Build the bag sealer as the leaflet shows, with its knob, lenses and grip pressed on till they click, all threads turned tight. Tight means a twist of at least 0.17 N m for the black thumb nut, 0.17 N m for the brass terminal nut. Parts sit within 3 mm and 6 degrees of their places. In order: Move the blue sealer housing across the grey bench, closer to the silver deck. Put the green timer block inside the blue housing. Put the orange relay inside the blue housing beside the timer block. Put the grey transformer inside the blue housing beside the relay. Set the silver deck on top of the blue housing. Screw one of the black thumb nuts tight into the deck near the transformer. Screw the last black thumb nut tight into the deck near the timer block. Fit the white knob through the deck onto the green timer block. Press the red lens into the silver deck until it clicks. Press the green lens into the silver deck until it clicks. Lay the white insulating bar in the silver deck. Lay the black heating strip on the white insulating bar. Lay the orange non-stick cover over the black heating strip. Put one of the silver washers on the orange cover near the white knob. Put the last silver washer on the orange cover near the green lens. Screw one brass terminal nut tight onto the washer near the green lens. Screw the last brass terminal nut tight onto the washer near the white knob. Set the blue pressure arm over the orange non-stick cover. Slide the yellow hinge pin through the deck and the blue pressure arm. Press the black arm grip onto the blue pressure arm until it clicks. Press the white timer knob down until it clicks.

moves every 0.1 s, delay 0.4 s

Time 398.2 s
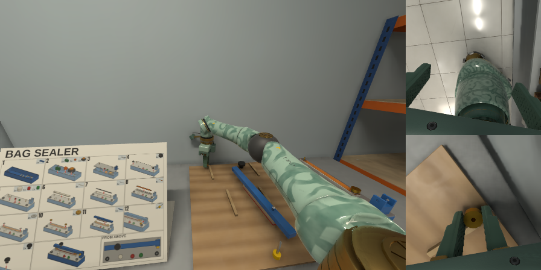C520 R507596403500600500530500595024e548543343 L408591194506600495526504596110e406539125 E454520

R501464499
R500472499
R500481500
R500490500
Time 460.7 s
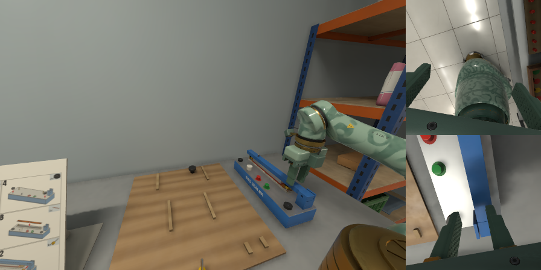C520 R574574338501600502595498530034e621546291 L408592195506600495526504596110e406539126 E454520

R456500477491484495500
R457499478492485495500
R465500482493488496500
R474500487495491497500
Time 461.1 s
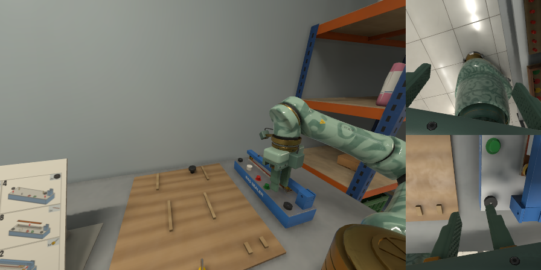C520 R555573329508599490586498550034e613543308 L408592195506600495526504596110e406539125 E454520

R479499489496493498500
R479499489496492497500
R472499486495490495500
R463498482495487494500
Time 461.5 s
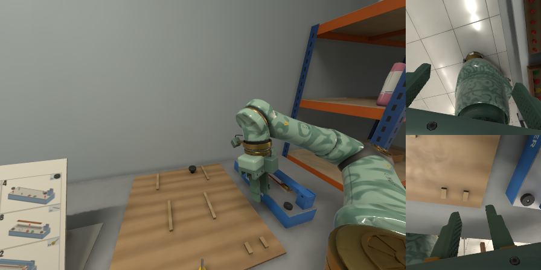C520 R539573322517597483576498566034e598544325 L408592195506600495526504596110e406539125 E454520

R458499479494485493500
R457499479494485493500
R461499480494485493500
R466499480494485492500
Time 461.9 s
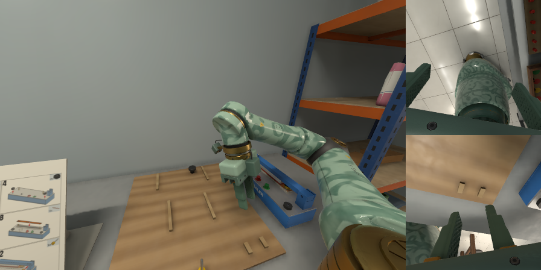C520 R527572316527594480564498577034e580543336 L408592195506600495526504596110e406539125 E454520

R476499484495485492500
R486498489496485492500
R492498492497484492500
R493498493497484491500
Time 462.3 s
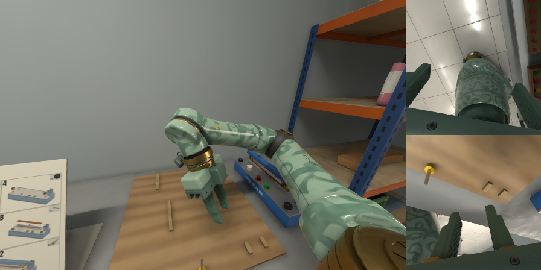C520 R510572307543588480545499589034e552540343 L408592195506600495526504596110e406539125 E454520

R493498493498485491500
R493498492498485491500e471477489
R494499492499485491500e471474486
R494498491500485491500e470474483
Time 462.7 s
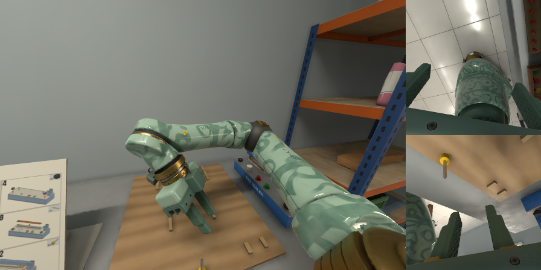C520 R505571304558581487523499597034e537533342 L408592195506600495526504596110e406539125 E454520

R494498491500485491500e470475481
R494498492500485491500e469477477
R494499492501485491500e471478476
R493500492502485491500e470480473
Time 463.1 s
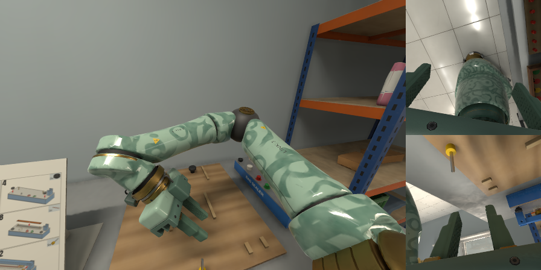C520 R502571300570571501500499600034e525522336 L408592195506600495526504596110e406539125 E454520

R493502492503485491500e470481470
R493506492503485492500e470486469
R494520493502490495500e472503479
R495536494e477522495
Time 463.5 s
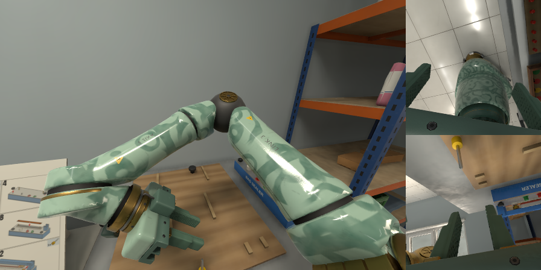C520 R499570297578560518477500597034e511512325 L408592195506600495526504596110e406539125 E454520

R497537496e483528503
R499527498e491524506
R500514499
hold
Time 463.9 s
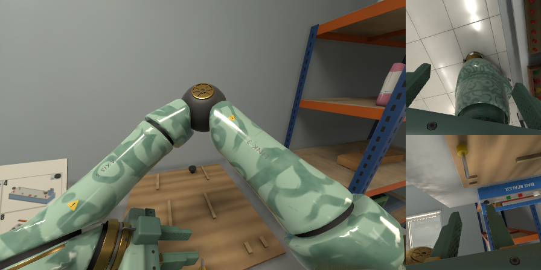C520 R496579294579552532463500593034e499513317 L408592195506600495526504596110e406539126 E454520

hold
hold
R504507502
R508516504
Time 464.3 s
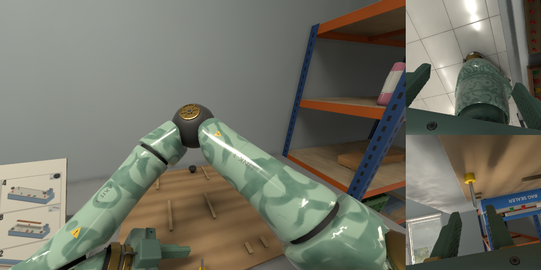C520 R496587293579553531463500593034e496519318 L408592195506600495526504596110e406539125 E454520

R510520506
R511520506
R511518505
R511515505
R509513504
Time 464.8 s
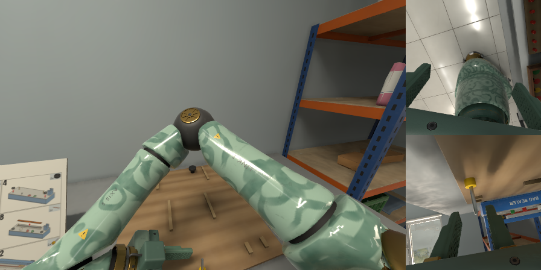C520 R498591294579553531463500593034e497524321 L408592195506600495526503596110e406539125 E454520

R506510502
hold
R501501500
R500500500500500500466
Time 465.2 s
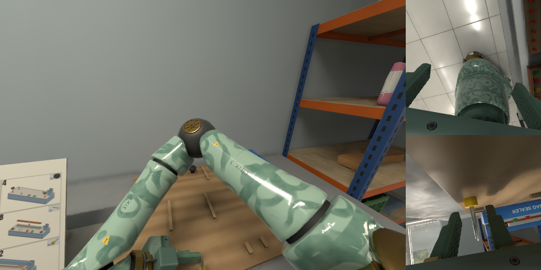C520 R503599297579553531463500593034e499530325 L408592195506600495526503596110e406539125 E454520

hold
hold
hold
R501498500
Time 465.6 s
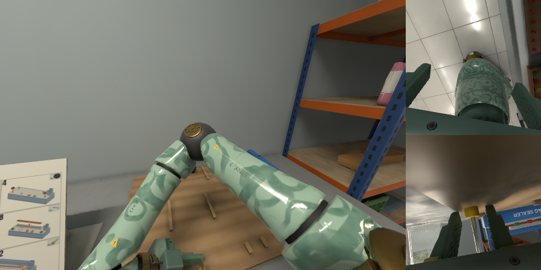C520 R504601297579553531463500593031e499531325 L408592195506600495526503597110e406539125 E454520

R501493500
R500485499
R500475499
R501467500
R501463500
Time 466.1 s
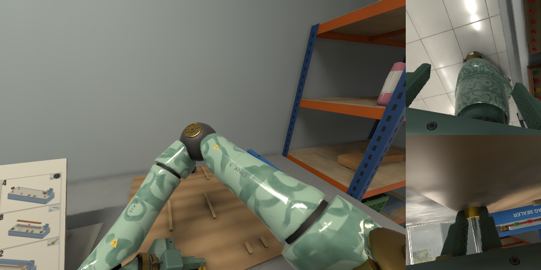C520 R504600297579553531463500593017e499530325 L408592195506600495526504596110e406539125 E454520

R501463499
R501471499
R500480500
R500490500
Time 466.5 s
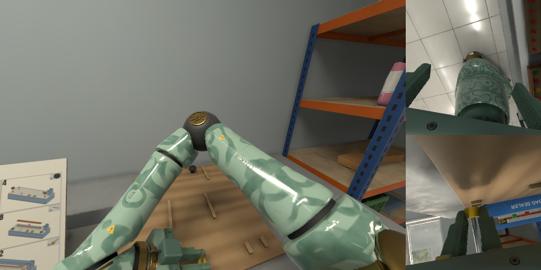C520 R503589297579553531463500593017e503519324 L408592195506600495526504596110e406539125 E454520

hold
hold
R501489500
R501478499
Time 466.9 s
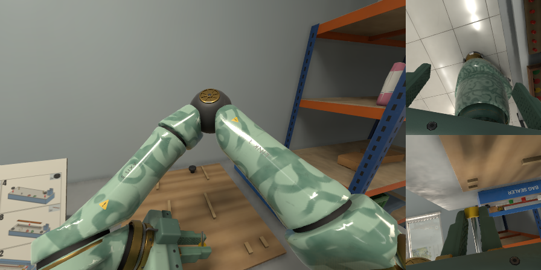C520 R503578297579553531463500593017e506511321 L408592195506600495526504596110e406539125 E454520

R501476499
R501480499
R500489500
R500496500
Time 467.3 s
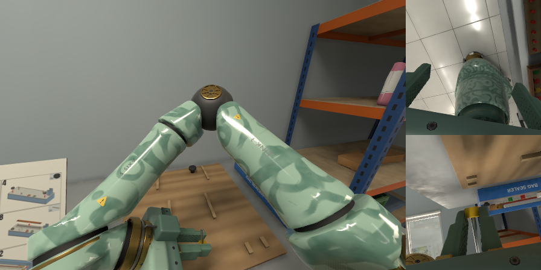C520 R503574297579553531463500593017e508507319 L408592195506600495526504596110e406539125 E454520

hold
hold
B500501500
B503508499
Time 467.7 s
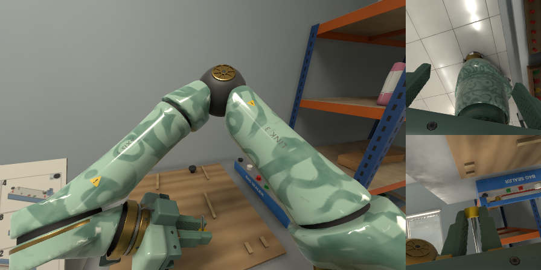C520 R503568297579553531463500593017e510502317 L408592195506600495526504596110e406539125 E454520

B507520498
B509526498
B507521498
hold
hold
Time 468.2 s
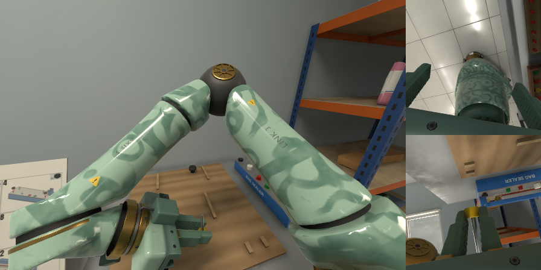C520 R503568297579553531463500593017e508502316 L407592195506600495526504597110e404539124 E454520

hold
hold
hold
hold
